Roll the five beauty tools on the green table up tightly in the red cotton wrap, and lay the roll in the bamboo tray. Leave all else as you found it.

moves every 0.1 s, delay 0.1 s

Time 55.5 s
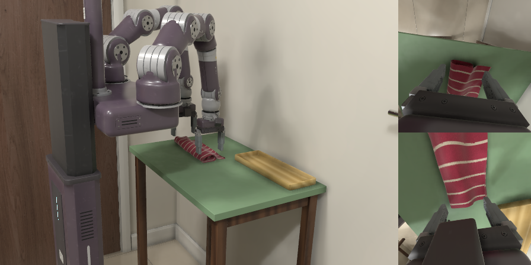C517 R512641646500600500589500545086e499520617 L483640701500600500589500545086e470515685

R498520492 L497522497
R499519495 L498520498
R499513498 L499513498500500500500
hold
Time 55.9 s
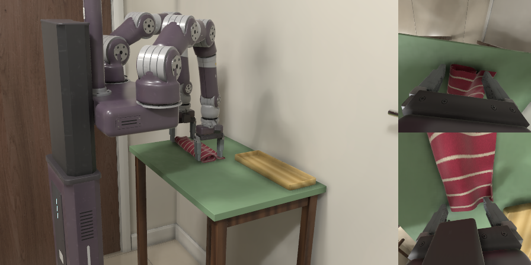C517 R511648644500600500589500545086e500526619 L482648700500600500589500545086e471522687

hold
hold
hold
R500499499500500500460 L500499500500500500460
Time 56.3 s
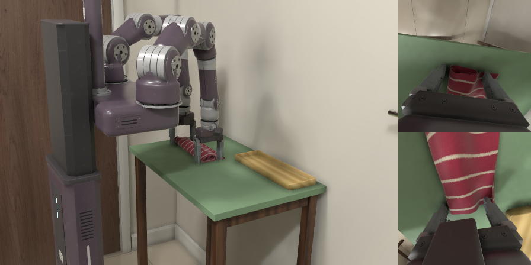C517 R511649644500600500589500545086e500527619 L482649700500600500589500545086e472523687

R500499499500500500460 L500499500500500500460
R500499499500500500460 L500499499500500500460
R500499499500500500490 L499499498500500500490
R500499499500500500490 L499499498500500500490
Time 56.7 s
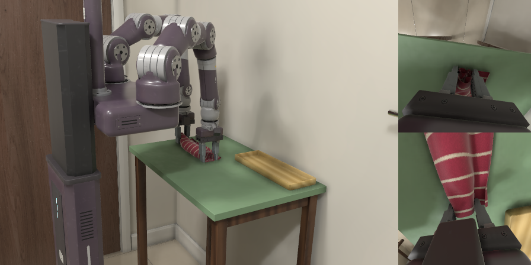C517 R511649644500600500589500545045e500527619 L482649700500600500589500545029e472523687

R500500499500500500490 L500499499500500500490
R499500499500500500490 L500499499500500500490
R499499499500500500490 L500499499500500500490
R500499499500500500490 L499499499500500500490
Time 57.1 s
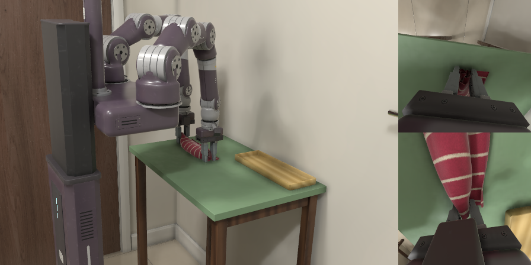C517 R511650644500600500589500545025e500527619 L482649700500600500589500545025e472523687

R500499499500500500490 L500499499500500500495
R500499499500500500492
hold
R500499499501500500497 L499499499
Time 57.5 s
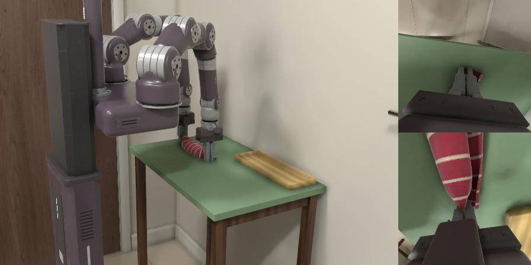C517 R511650644500600499589500545007e500527619 L482649700500600499589501545007e472523687

hold
hold
hold
hold
hold
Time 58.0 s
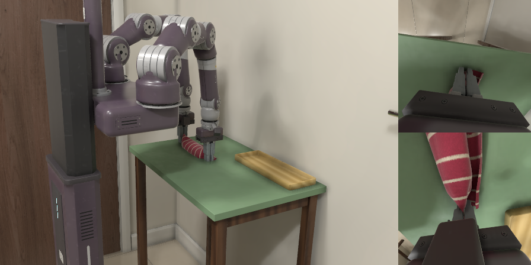C517 R511650644500600500589500545007e500527619 L482649700500600499589501545007e472523687

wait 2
R499497498 L500497499
R499487499 L500486497
R499475501 L500474496
R499466501 L500466496
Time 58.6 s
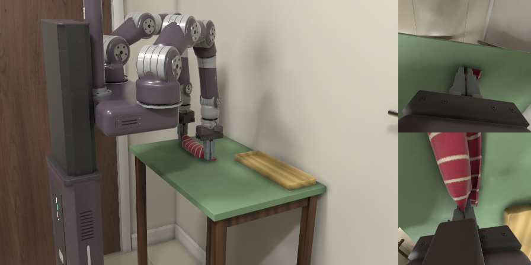C517 R511646644500600500589500545006e499525618 L482646700500600499589501545007e471521687

R499463500 L501463496
R500461499 L502462496
R503463496 L504463493
R510467489 L510467487
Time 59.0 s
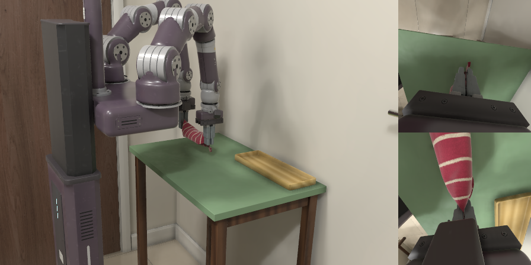C517 R511631644500600500589500545006e498513615 L483631698500600500589500545007e469508682

R517472481 L516471480
R525480473499499500500 L524480471
R530490467 L529489465500499500500
R534496464 L532496462
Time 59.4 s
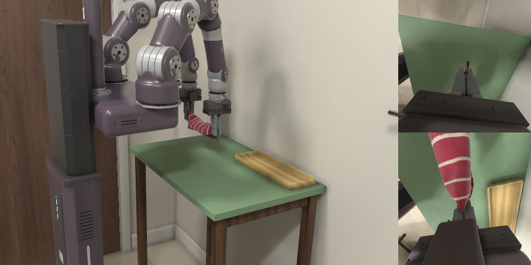C517 R519621636500600500589500546007e501502607 L491621689500600500589500545007e470498673

R535499462 L533499461
R534500462500499499500 L533500461
R534501462 L532501461499499500500
R534501463 L532501461
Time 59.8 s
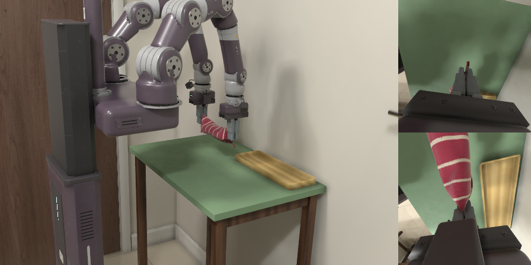C517 R533621621500600500588500547006e511500598 L504620674499600501589500546007e478498661

R534502463499499499500 L532502461
R534503463 L533502461
R534503463 L533503461499499499500
R534503463 L533503462
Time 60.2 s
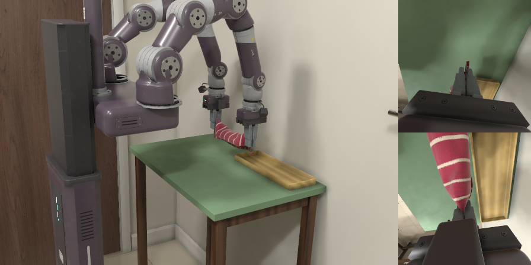C517 R547622605500600500588500548007e520501589 L518621658499600500588501547007e485501650

R534503463 L532503462
R533503464499499500500 L532503463
R532502466 L530503465500499499500
R526502472 L524503471
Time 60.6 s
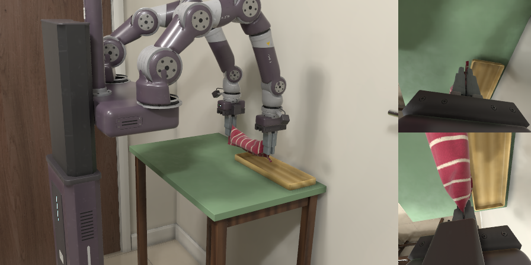C517 R561623590499600500587501548007e529503578 L531623643499600500588501548007e491507639

R518502480 L517502479
R509501490 L509501489
hold
hold
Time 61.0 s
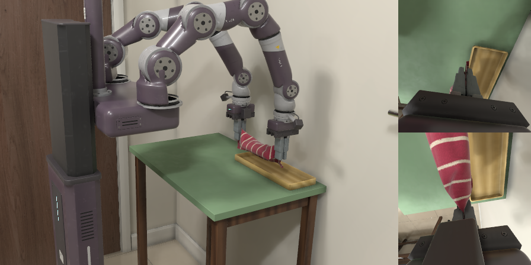C517 R567624583499600500587501549007e533506572 L538624635499600501588500548007e494511633

R499498500500500499500
R499499500
R499499500
hold
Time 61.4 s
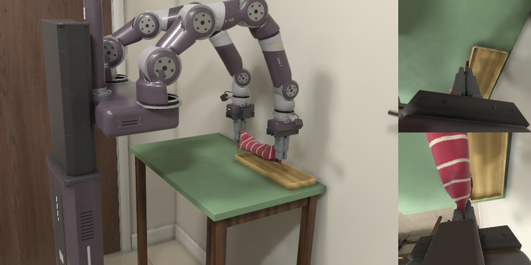C517 R567624583500600500587500549007e533506572 L538624635500600500588500548007e494511633

hold
R498498501 L498499502
R498498502
hold
hold
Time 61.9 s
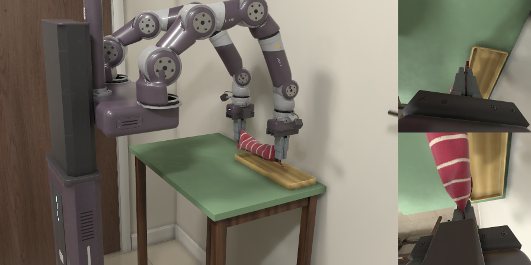C517 R567624583500600500587500549007e533505572 L537624635500600500588500548007e494511633

hold
hold
R502509504 L503509505
R506519507 L508520509
R510525510500501500500 L512526512500501500500
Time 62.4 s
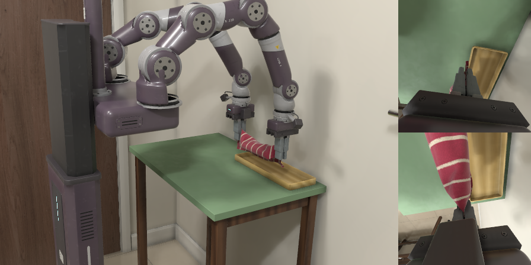C517 R568625584500600500587500549007e534507573 L538625636500600500588500548007e495512634

R513525511 L515525512
R514523511 L516522511
R515520510 L517520510
R516517510 L516518510
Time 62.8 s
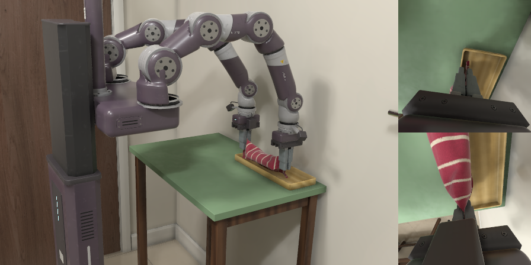C517 R573636588499600500588501548007e539518576 L544636641499600500588501547007e499525637

R515516510 L515517509
R515515509 L515515509
R513513508 L514513509
R513511508 L512511508
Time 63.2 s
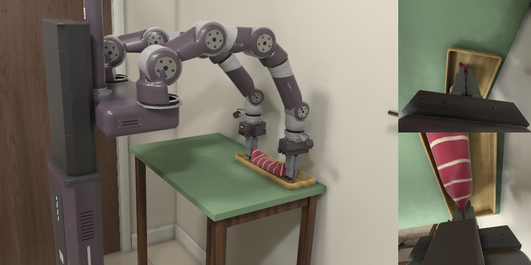C517 R580644592499600500588501548007e542529578 L551644644499600500588501547007e501538639

R510509507 L510509506
R505505504 L506505504
hold
L499499500
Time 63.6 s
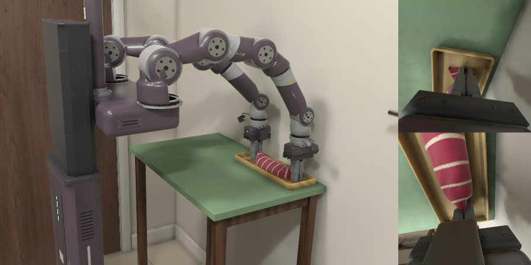C517 R585648594500600500588501548007e543536579 L556648647499600500588501548007e501548640

hold
hold
hold
hold
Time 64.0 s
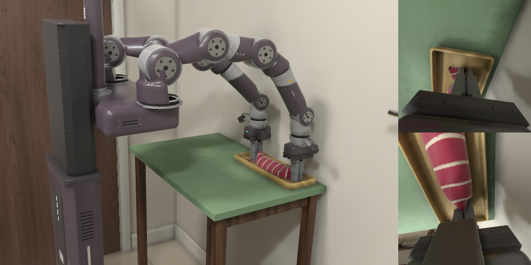C517 R585648594500600500588500548007e543536579 L556648647499600500588500548007e501548640

hold
hold
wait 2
R499499500500500500533 L498499500500500500533
hold
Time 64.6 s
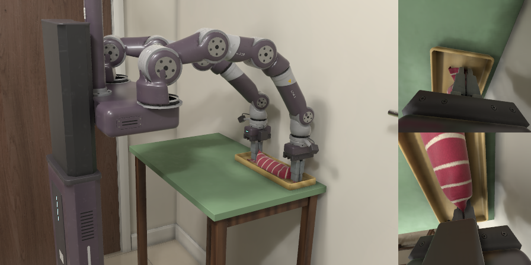C517 R585648594500600500588500548007e543536579 L556648647500600500588500548007e501548640

hold
hold
R498492500 L499492500
R498479500 L499479500
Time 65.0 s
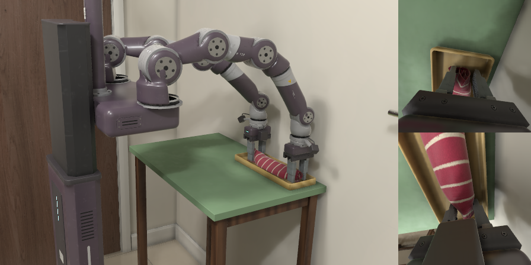C517 R585648594500600500588500548040e543536579 L556648647499600500588500548040e501548640

R498466500 L498466500
R497458499 L496458500
R498455495500500500540 L493455503500500500540
R500454489500500500540 L490453507500500500540
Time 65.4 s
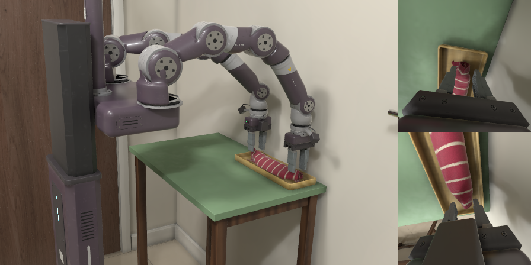C517 R585636594500600500588500548040e541525578 L556636647500600500588500548040e501536640

R501460486500500501531 L487459510499500500537
R501468485 L487468511
R501479489 L490479509500500501500
R500490495499500500500 L495490504
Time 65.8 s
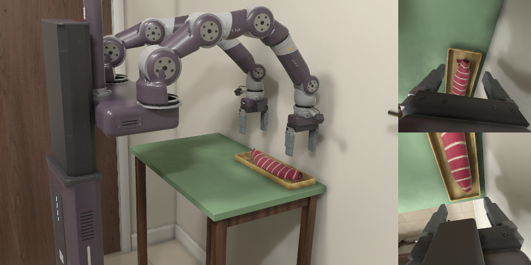C517 R585620589500600501588500548088e538512574 L552620650501600500588500547088e497519642

hold
hold
hold
hold
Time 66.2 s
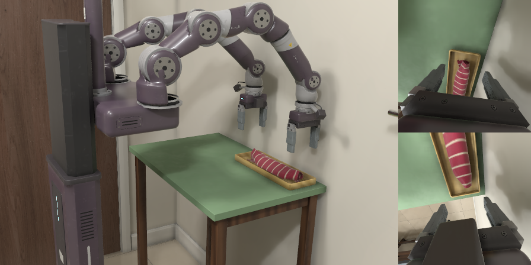C517 R586618587500600500588500548088e538511573 L551618651500600500588500547088e496517642

hold
hold
hold
hold
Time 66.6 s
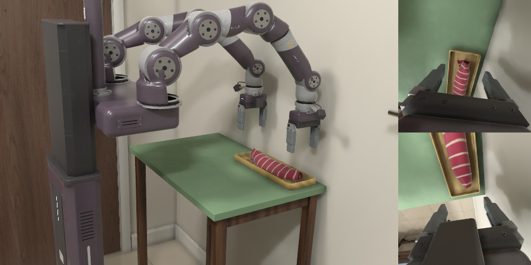C517 R586618587500600500588500548088e538511573 L551617651499600500588500547088e496517642

hold
hold
hold
hold
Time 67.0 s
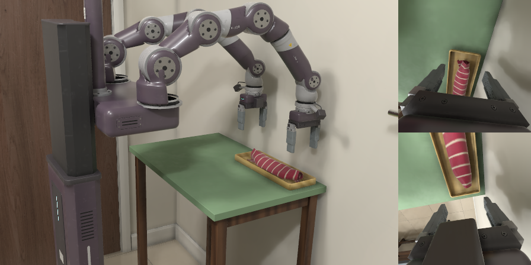C517 R586618587500600500588500548088e538511573 L551618651499600500588501547088e496517642

done
